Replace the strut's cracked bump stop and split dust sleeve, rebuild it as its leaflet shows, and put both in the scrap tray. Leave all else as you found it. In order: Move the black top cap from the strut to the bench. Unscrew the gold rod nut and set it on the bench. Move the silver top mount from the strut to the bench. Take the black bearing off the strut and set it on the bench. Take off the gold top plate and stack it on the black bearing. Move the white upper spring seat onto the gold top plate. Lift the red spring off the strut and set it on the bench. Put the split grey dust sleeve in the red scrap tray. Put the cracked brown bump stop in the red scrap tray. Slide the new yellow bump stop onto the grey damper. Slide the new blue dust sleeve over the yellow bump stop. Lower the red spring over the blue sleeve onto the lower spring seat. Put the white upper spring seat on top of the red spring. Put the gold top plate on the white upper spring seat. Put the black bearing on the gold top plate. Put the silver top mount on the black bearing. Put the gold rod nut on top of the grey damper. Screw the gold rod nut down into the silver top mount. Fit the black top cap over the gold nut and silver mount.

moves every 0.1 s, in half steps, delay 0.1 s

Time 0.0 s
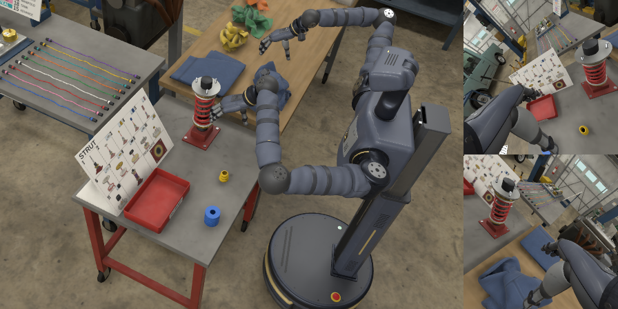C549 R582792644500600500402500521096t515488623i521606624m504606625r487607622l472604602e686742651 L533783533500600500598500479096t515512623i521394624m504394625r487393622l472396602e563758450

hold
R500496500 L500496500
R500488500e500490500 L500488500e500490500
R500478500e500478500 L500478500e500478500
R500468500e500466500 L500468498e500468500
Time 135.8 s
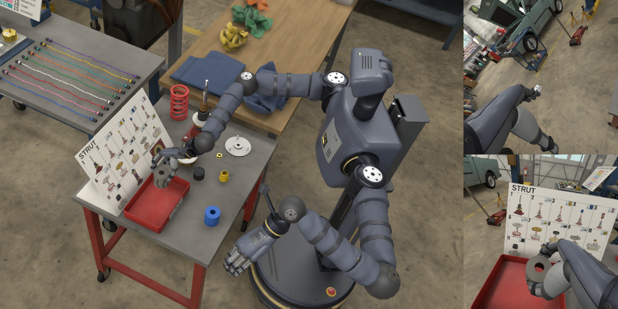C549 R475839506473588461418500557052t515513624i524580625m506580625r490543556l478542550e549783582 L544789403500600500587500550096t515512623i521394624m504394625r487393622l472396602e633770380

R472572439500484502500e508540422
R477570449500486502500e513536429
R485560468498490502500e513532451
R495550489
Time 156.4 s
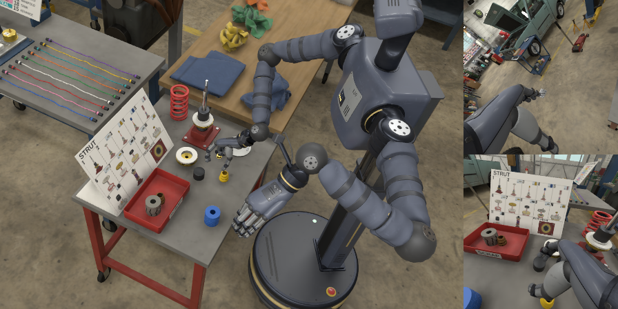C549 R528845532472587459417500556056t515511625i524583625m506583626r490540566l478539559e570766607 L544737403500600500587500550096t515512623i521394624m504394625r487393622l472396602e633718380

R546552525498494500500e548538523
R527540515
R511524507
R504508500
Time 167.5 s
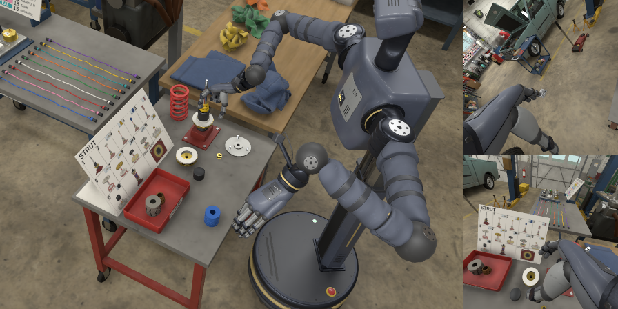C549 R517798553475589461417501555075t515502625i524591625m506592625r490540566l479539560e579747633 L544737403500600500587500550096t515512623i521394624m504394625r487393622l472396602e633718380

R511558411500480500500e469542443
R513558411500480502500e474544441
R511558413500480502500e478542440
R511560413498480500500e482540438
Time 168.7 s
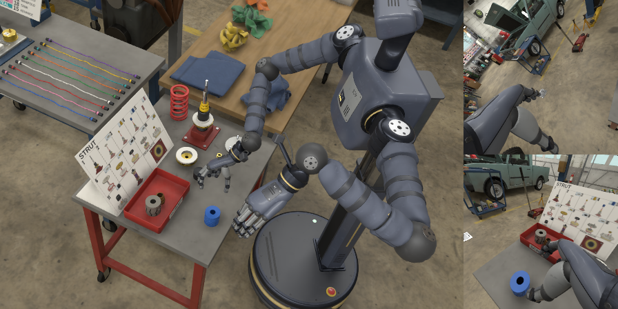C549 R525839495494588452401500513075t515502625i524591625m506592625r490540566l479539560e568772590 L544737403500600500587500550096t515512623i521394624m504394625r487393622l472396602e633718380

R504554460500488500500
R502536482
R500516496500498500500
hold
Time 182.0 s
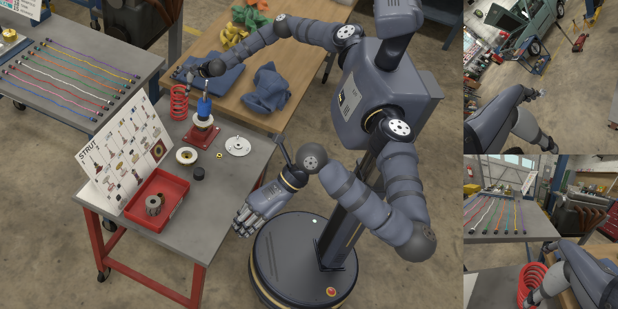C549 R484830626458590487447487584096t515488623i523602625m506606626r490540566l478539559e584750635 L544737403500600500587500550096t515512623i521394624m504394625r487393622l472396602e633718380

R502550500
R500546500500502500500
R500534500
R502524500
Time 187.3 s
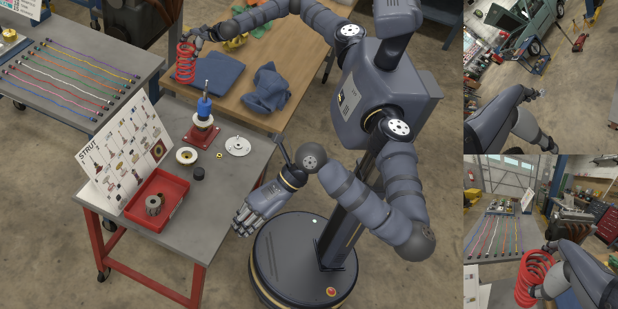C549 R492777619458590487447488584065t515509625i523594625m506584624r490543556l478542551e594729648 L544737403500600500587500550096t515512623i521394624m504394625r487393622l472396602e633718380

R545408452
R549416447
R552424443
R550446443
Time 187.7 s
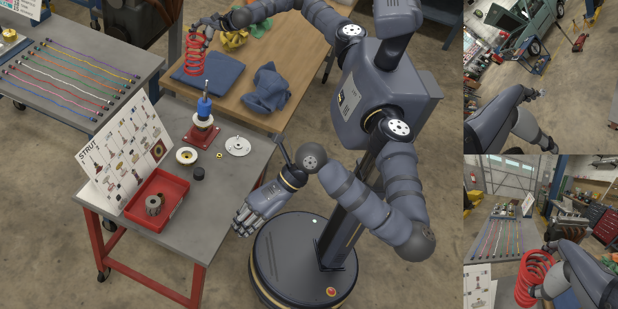C549 R501758609458590487447487584065t515509625i523594625m506584624r490543556l478542551e595725649 L544737403500600500587500550096t515512623i521394624m504394625r487393622l472396602e633718380

R543472448
R532510461
R520542476
R511564489e502510500
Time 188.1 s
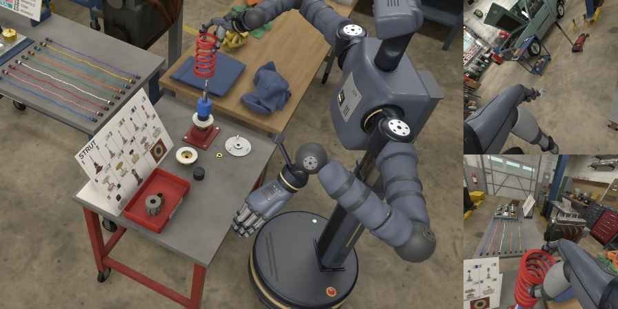C549 R510753599458590487446487583065t515509625i523594625m506583624r490543556l478542551e593725648 L544737403500600500587500550096t515512623i521394624m504394625r487393622l472396602e633718380

R504572496
R502572500
R504572498
R504566498
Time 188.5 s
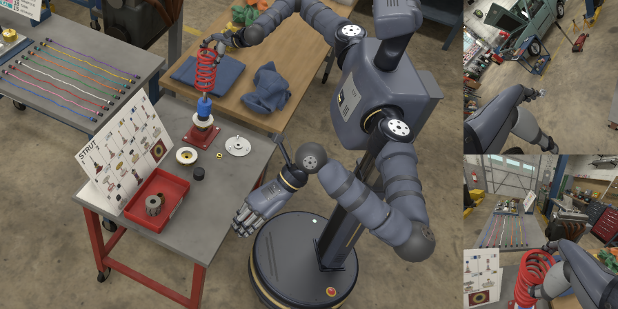C549 R511770597459590487446488583065t515509625i523594625m506583624r490543556l478542551e593728647 L544737403500600500587500550096t515512623i521394624m504394625r487393622l472396602e633718380

R502560498500498502500t505529496i500482501m499493500
R502546498
R504530500
R504512500
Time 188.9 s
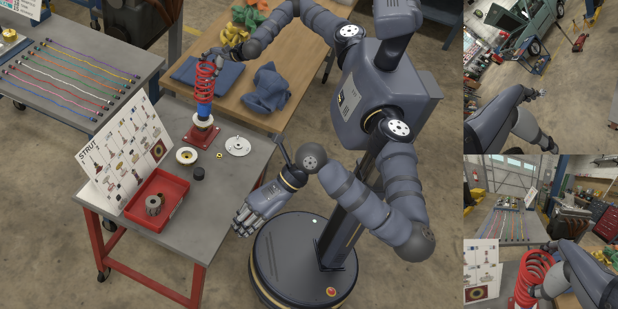C549 R511784597458590486446487583065t516509625i523595625m506583624r490543556l478542551e593733647 L544737403500600500587500550096t515512623i521394624m504394625r487393622l472396602e633718380

hold
hold
hold
hold
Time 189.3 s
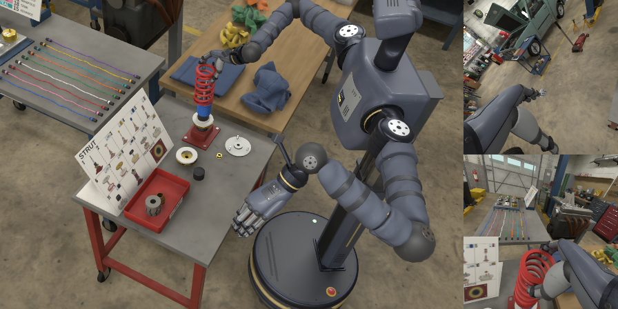C549 R511786597458590486446487583065t516509625i523595625m506583625r490543556l478542551e593734647 L544737403500600500587500550096t515512623i521394624m504394625r487393622l472396602e633718380

R504492498
R504490498
hold
Rt503528496
hold
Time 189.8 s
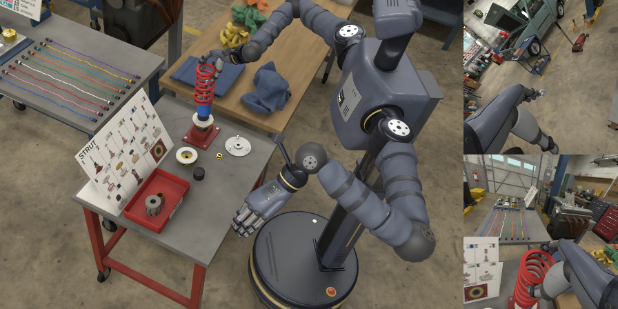C549 R512786597458590486446487583065t516509625i523595625m506583625r490543556l478542551e593734647 L544737403500600500587500550096t515512623i521394624m504394625r487393622l472396602e633718380

hold
R506506497506500499500
R511516493514500497500
R509518493
R504512496504500500500
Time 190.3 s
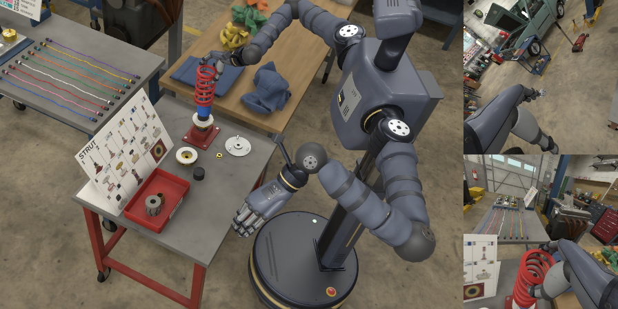C549 R513788597459591491445484582065t516509625i523595625m506583625r490543556l478542551e591735646 L544737403500600500587500550096t515512623i521394624m504394625r487393622l472396602e633718380

R504512500
R504516500e496502496
R506534499e493504493
R504554498500500498500
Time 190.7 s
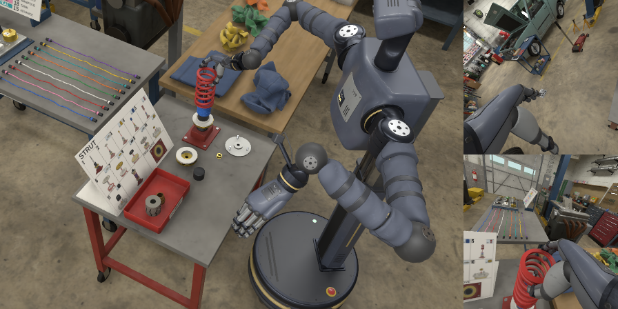C549 R513791597458591493446481582064t517510625i524595625m506584624r490543556l478542551e591736645 L544737403500600500587500550096t515512623i521394624m504394625r487393622l472396602e633718380

R506578501t499527496i498483501m500491500
R508598505
R496568502t503526496i498482501
R502548502t507526496m500492499
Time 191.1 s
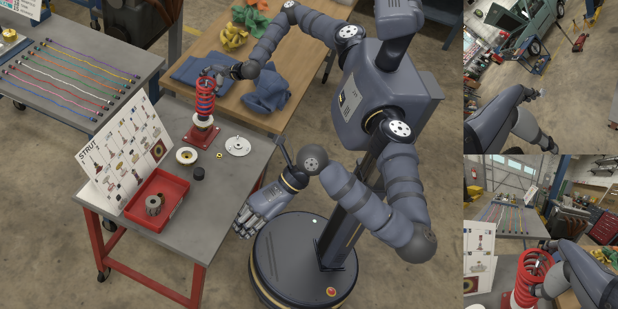C549 R513804596459591494445481582063t514512624i524595625m506584625r490543556l478542551e589741643 L544738403500600500587500550096t515512623i521394624m504394625r487393622l472396602e633718380

R508530497
R507516495
R502512496
R500514498t506526496m499493499
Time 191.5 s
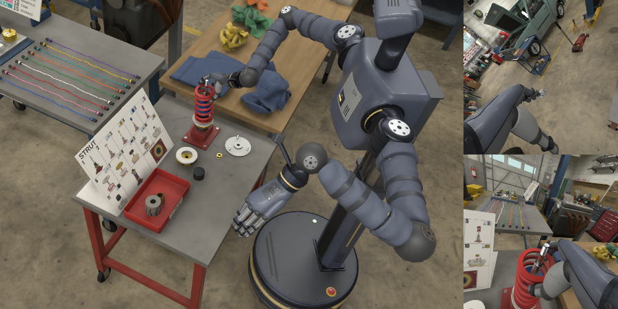C549 R513813597459591494446481582063t517511625i524595625m506584625r490543556l478542551e588745641 L544737403500600500587500550096t515512623i521394624m504394625r487393622l472396602e633718380

R500508498
hold
hold
Rt506527496
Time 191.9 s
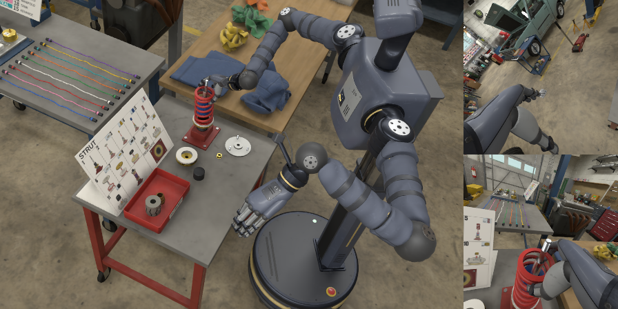C549 R513815597459591493446482582063t518511625i523595625m505583624r490543556l478542551e588746640 L544737403500600500587500550096t515512623i521394624m504394625r487393622l472396602e633718380

R502498496t504520497i499487501m500495499
Rt501507500i500495501m500498500
Rt500499500i500501500m500501500
R500498498t500497500i500502500m500502500
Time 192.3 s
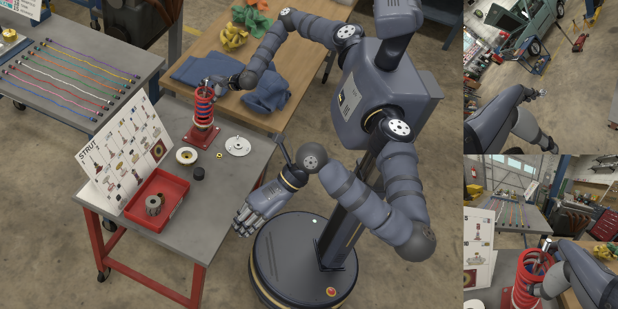C549 R513816597459591494446481582063t519511625i523596625m505583624r490543556l478542551e588746640 L544737403500600500587500550096t515512623i521394624m504394625r487393622l472396602e633718380

Rt501497500i500502500m500504500
Rt501497500i500503500m500505500
Rt500485499i500505500m500515500r500498504l501498503
Rt498477497i500506500m501520501r500499504l500499503
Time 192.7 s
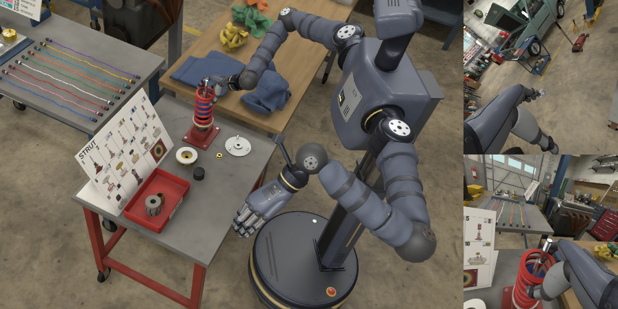C549 R513815596459591493446482582072t518506625i523599625m505587624r490543556l478542551e588746640 L544737403500600500587500550096t515512623i521394624m504394625r487393622l472396602e633718380

Rt498481497i500505499m501516501r500499505l500499504
Rt498492498r500500502
Rt499501501r500498504l501498504
Rt499502501i501502499r500498504
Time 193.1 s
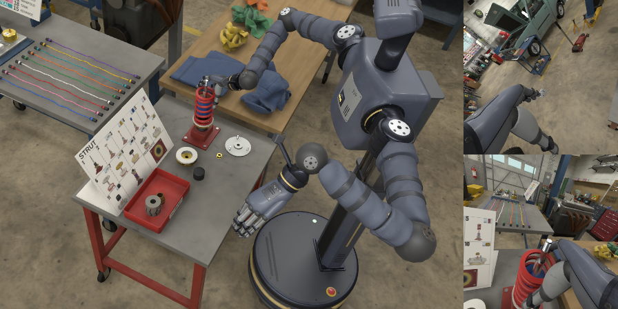C549 R513815596459591493446482582096t516486622i523604625m506606626r490542561l478541555e588746640 L544737403500600500587500550096t515512623i521394624m504394625r487393622l472396602e633718380

Ri501503499l501499503
Rr500500502
R500498498i500504499l500500501
R500480498i500502499r500500501
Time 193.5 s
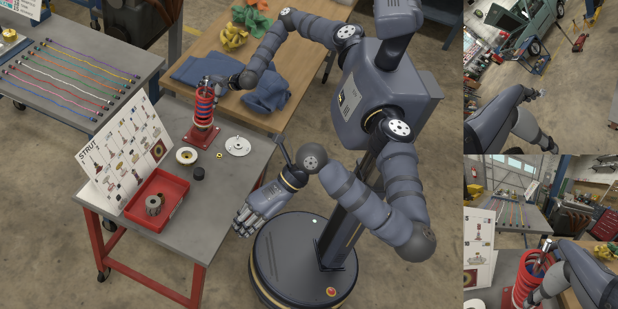C549 R513815596459591493446482582096t515488623i524605625m506606626r490540565l479539559e588746641 L544737403500600500587500550096t515512623i521394624m504394625r487393622l472396602e633718380

R500456500e501478508
R502432502e505464515
R500416502
R500406500
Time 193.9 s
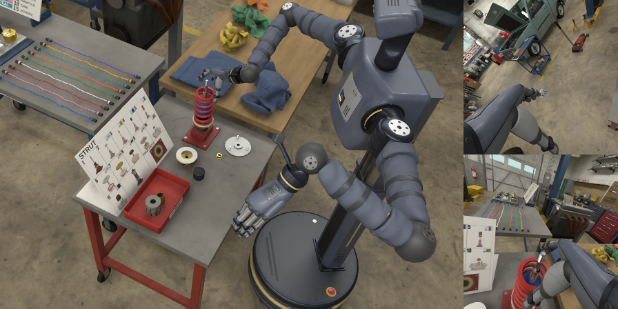C549 R513804597459591493446482582096t515488623i524606624m506606626r490540566l478539559e589741642 L544737403500600500587500550096t515512623i521394624m504394625r487393622l472396602e633718380

R500408498
R493426487500494496500
R485452472501488492500
R475486447503484490500
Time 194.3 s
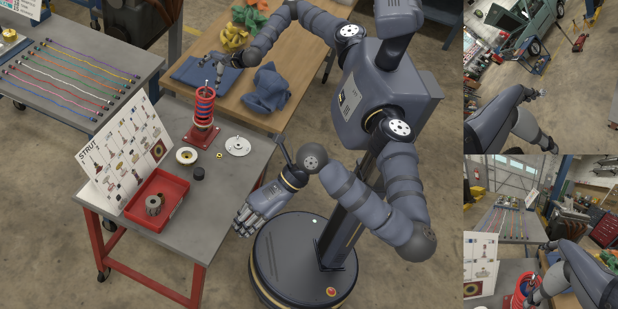C549 R512787595461592492443483580096t515488623i524606624m506606626r490540566l478539559e590735645 L544737403500600500587500550096t515512623i521394624m504394625r487393622l472396602e633718380

R465518428503480490500e444510460
R460542418503478488500
R462556418503476486500
R467572424505476486500
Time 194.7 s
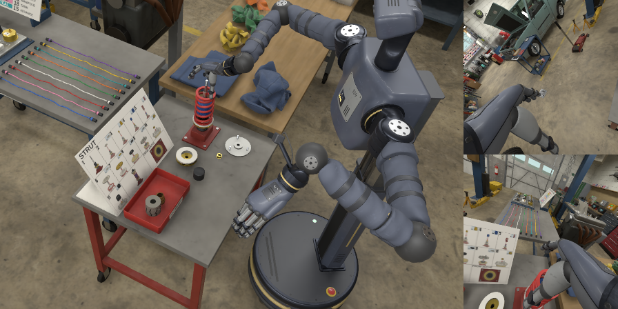C549 R505792579471595489430487570096t515488623i524606624m506606626r490540566l478539559e579737637 L544737403500600500587500550096t515512623i521394624m504394625r487393622l472396602e633718380

R472582437505476488500
R477592449505476488500e470532455
R480600460507476489500e476532457
R483606468507476491500e482536458
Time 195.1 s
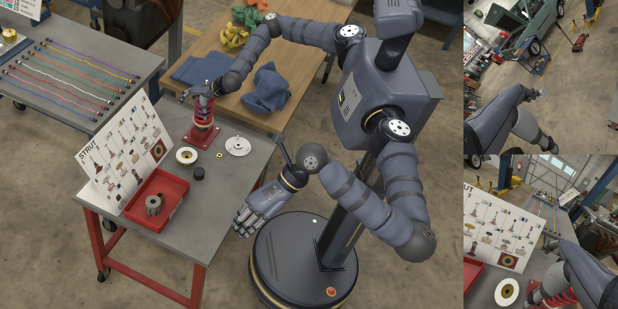C549 R499810566482598489417491556096t515488623i524606624m506606626r490540566l478539559e570745625 L544737403500600500587500550096t515512623i521394624m504394625r487393622l472396602e633718380

R488608475507476491500e488538461
R492608481507476489500e490538459
R493610487509474489500e492540457
R495610491509474491500e493540453
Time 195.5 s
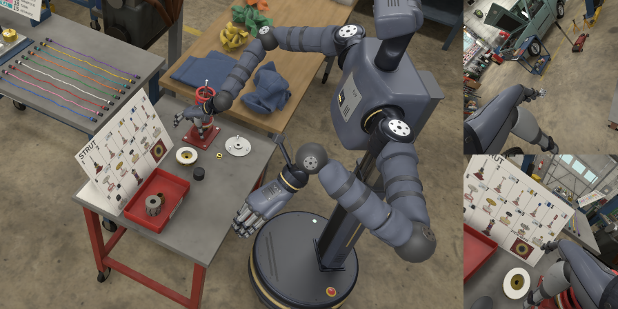C549 R497834560493599493408496539096t515488623i524606624m506606626r490540566l478539559e567753616 L544737403500600500587500550096t515512623i521394624m504394625r487393622l472396602e633718380

R499608494509476493500e497542451
R498594498509480495500e499538454
R500574500507486495500
R502540502
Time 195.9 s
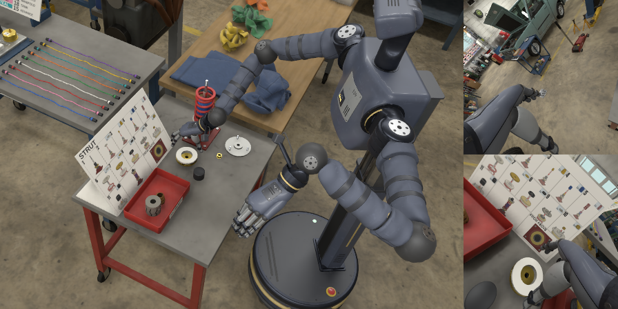C549 R496855559500600499403500523096t515488623i524606624m506606626r490540566l478539559e565761605 L544737403500600500587500550096t515512623i521394624m504394625r487393622l472396602e633718380

R502514502502498500500
hold
hold
hold
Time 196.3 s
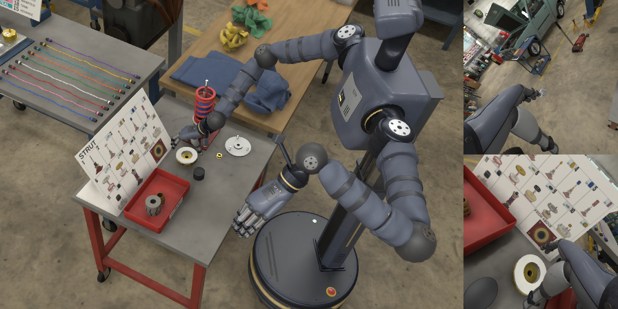C549 R497859559500600500402500521096t515488623i524606624m506606626r490540566l478539559e566763602 L544737403500600500587500550096t515512623i521394624m504394625r487393622l472396602e633718380

hold
hold
hold
R498502502
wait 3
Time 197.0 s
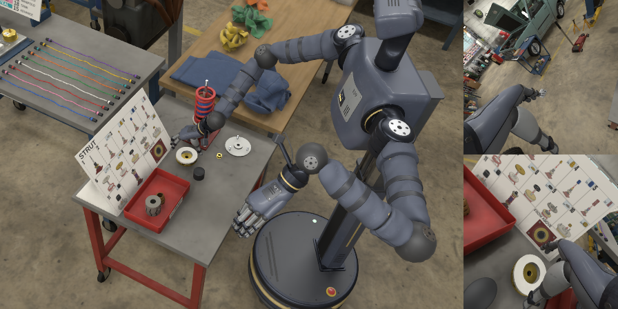C549 R496859559500600500402500521096t515488623i524606624m506606626r490540566l478539559e566764602 L544737403500600500587500550096t515512623i521394624m504394625r487393622l472396602e633718380

R500516500
R500534502
R500534502
R500524500
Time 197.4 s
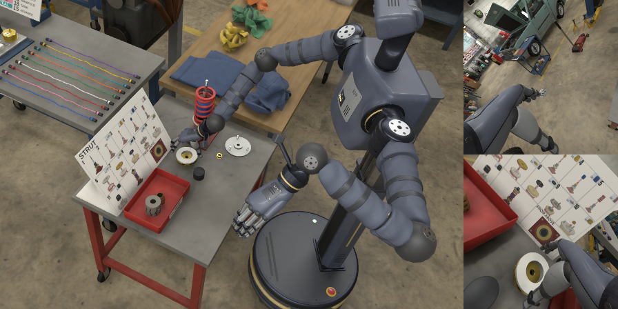C549 R496864560500600500402500521096t515488623i524606624m506606626r490540566l478539559e566766600 L544737403500600500587500550096t515512623i521394624m504394625r487393622l472396602e633718380

R500512498
R500504502
hold
hold
Rt500504502i500492502m500496500
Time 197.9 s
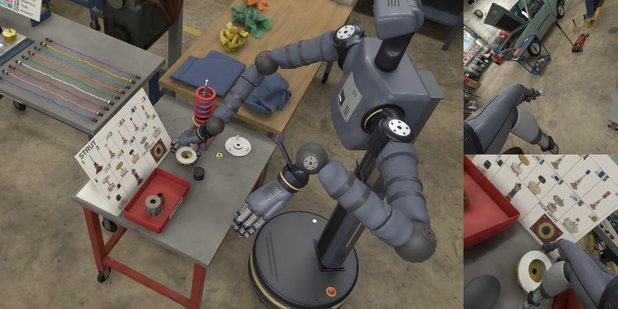C549 R496866559500600500402500521096t515488623i524606624m506606626r490540566l478539559e567768598 L544737403500600500587500550096t515512623i521394624m504394625r487393622l472396602e633718380

Rt500512502i500483502m500488500
Rt500511501
Rt500512500i500495500m500489500
Rt500502501i499501500m500502500
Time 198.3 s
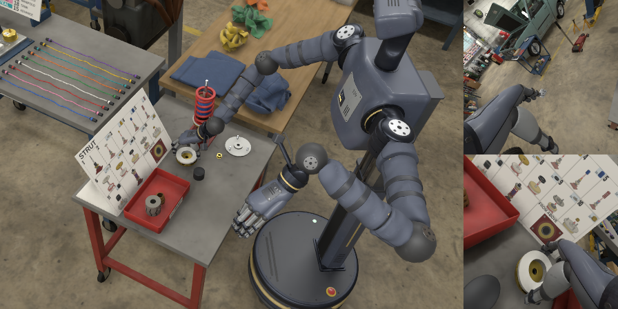C549 R496866559500600500402500521085t515494624i524595625m506596626r490540566l478539559e567768598 L544737403500600500587500550096t515512623i521394624m504394625r487393622l472396602e633718380

Rt500506502i499498501m500502500r500500498l501500499
Rt500510502i499494501m500498500r500500497l501501497
hold
Rt501510501i500492501m500495500r500500497
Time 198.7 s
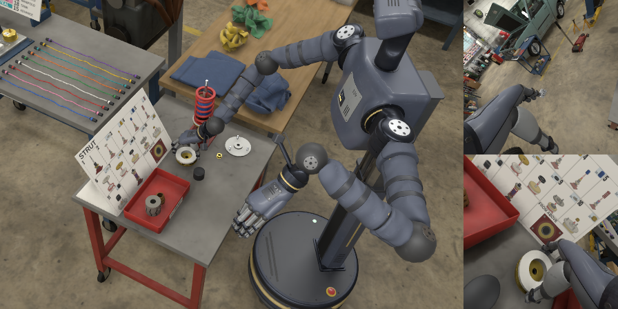C549 R496866559500600500402500521085t515497625i524597625m506597626r490540564l479539557e567768598 L544737403500600500587500550096t515512623i521394624m504394625r487393622l472396602e633718380

Rt501510501i500491501r500500497l501500498
Rl500500498
Rr500500497l500500498
Ri499492501l500500498
R500496500r500501497l500501498
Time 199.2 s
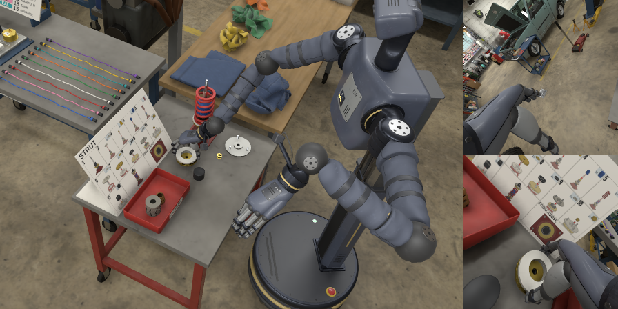C549 R496866559500600500402500521084t515497625i524596625m506596626r490540561l479540554e567768598 L544737403500600500587500550096t515512623i521394624m504394625r487393622l472396602e633718380

R500484500
R500468500
R500446502r500501498l500501498e491466533
R500426502e490454543
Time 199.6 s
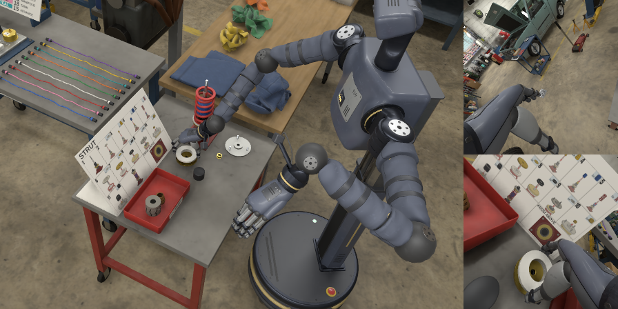C549 R496863559500600500402500521084t515496625i524596625m506596626r490541558l478541552e567766600 L544737403500600500587500550096t515512623i521394624m504394625r487393622l472396602e633718380

R502408504e493448552
R503396506r499501499e497444554
R503390510e501440554
R505390515e503440551
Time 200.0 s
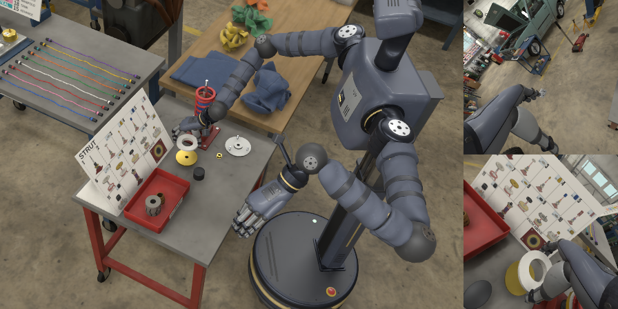C549 R497844560500600500402500521084t515496625i524596625m506596626r490542556l478542551e565755610 L544737403500600500587500550096t515512623i521394624m504394625r487393622l472396602e633718380

R508392519e507440551
R510392525e511442549
R513394531e519446550
R515396536e525446551
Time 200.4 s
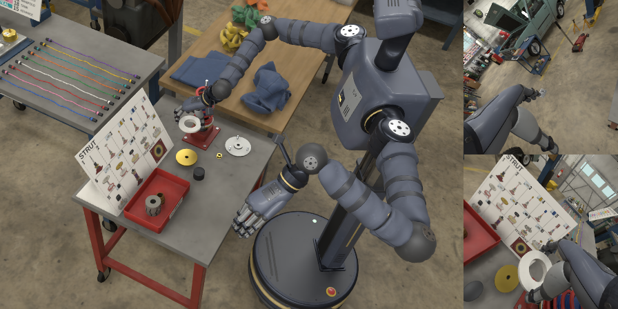C549 R498820564500600500402500521084t515496625i524596625m506596626r489542556l478542551e566743621 L544737403500600500587500550096t515512623i521394624m504394625r487393622l472396602e633718380

R518402544e531448551
R519404550e537448552
R522410558
R526416565
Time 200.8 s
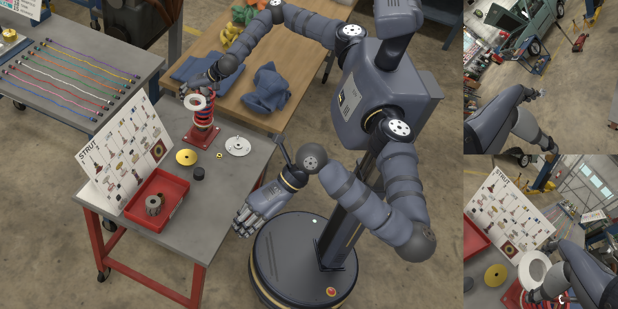C549 R502798574500600500402500521084t515496625i524596625m506596626r489542556l478542551e573731633 L544737403500600500587500550096t515512623i521394624m504394625r487393622l472396602e633718380

R529424571
R529436573
R526468565
R521502552
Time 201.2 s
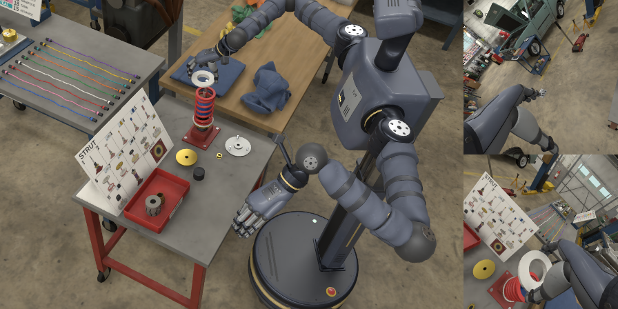C549 R508782589500600500402500521084t515496625i524596625m506596626r489542556l478542551e586724644 L544737403500600500587500550096t515512623i521394624m504394625r487393622l472396602e633718380

R513540533
R506566517
R501576506e496512498
R500572502
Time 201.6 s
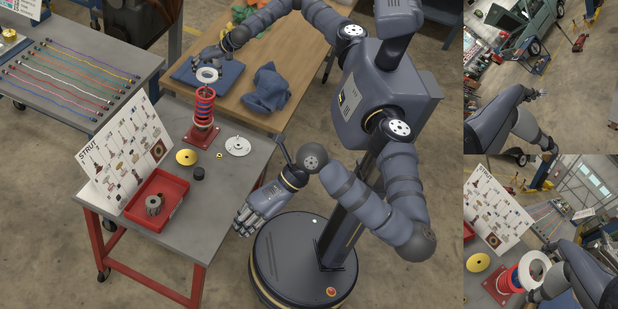C549 R511788597500600500402500521084t515496625i524596625m506596626r489542556l478542551e593726648 L544737403500600500587500550096t515512623i521394624m504394625r487393622l472396602e633718380

R500556500
R502540500
R502518500
R502506500
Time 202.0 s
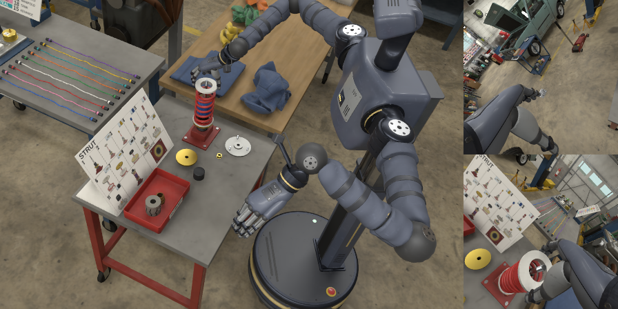C549 R511801597500600500402500521084t515496625i524596625m506596626r489542556l478542551e591729646 L544737403500600500587500550096t515512623i521394624m504394625r487393622l472396602e633718380

hold
hold
R498512500
R498524498500500502500
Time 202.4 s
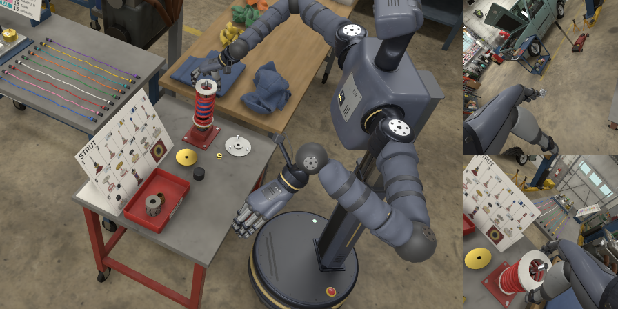C549 R511802597500600500402500521084t515496625i524596625m506596626r489542556l478542551e591729646 L544737403500600500587500550096t515512623i521394624m504394625r487393622l472396602e633718380

R500526498
R500518500
R500514500
R502514500
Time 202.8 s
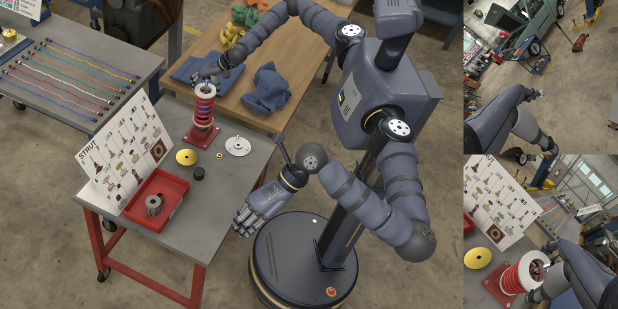C549 R511807597499600500402499521084t515496625i524596625m506596626r489542556l478542551e590731645 L544737403500600500587500550096t515512623i521394624m504394625r487393622l472396602e633718380

hold
R500502500
hold
hold
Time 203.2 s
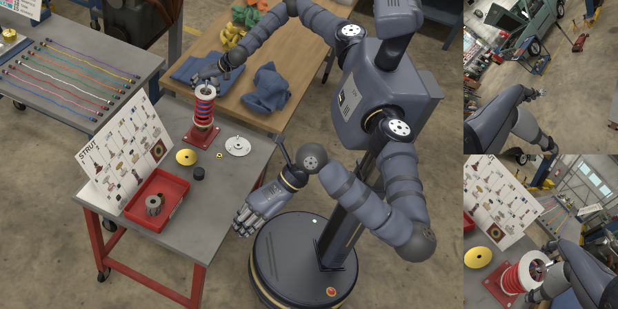C549 R511809597499600500402499521084t515496625i524596625m506596626r489542556l478542551e590732645 L544737403500600500587500550096t515512623i521394624m504394625r487393622l472396602e633718380

Rt501508501i500494501m499497500r500501500
Rt500503500i500498500m500499500r500501500
Rt500499500i500501500m500501500r500499500
Rt500498500i500502500m500502500r500499500
Rt500497500i500504500m500504500
Rt500496500i500504500m500505500
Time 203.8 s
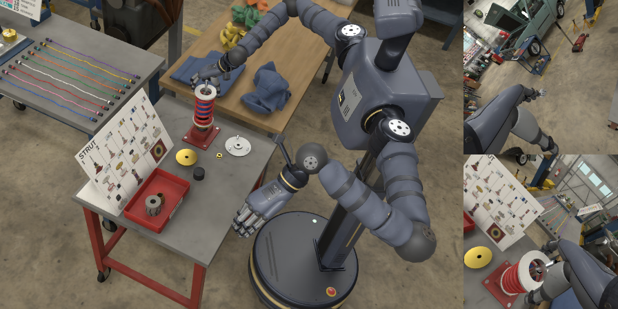C549 R511809597499600500402499521088t515494624i524597625m506597626r490542556l478542551e590732645 L544737403500600500587500550096t515512623i521394624m504394625r487393622l472396602e633718380

Rt500495499i500507499m500508500r500500503l500499504
Rt500496499r500499503l500499503
Rt500497499r500499507l501498506
Ri500501500l500500503
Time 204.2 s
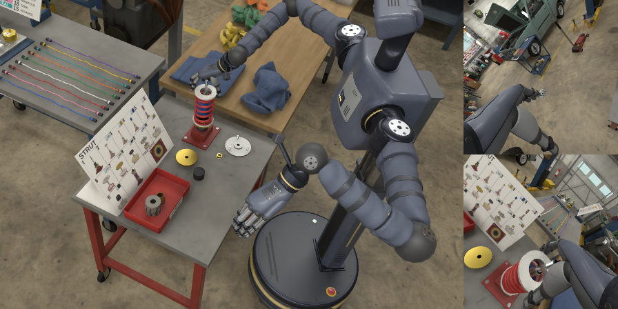C549 R511809597499600500402499521096t515489623i524605625m506605626r490541558l478541553e590732645 L544737403500600500587500550096t515512623i521394624m504394625r487393622l472396602e633718380

Rl500501503
Rm500501500r500500502l500500502
Rr500500502
Rr500500502
Rl501500501
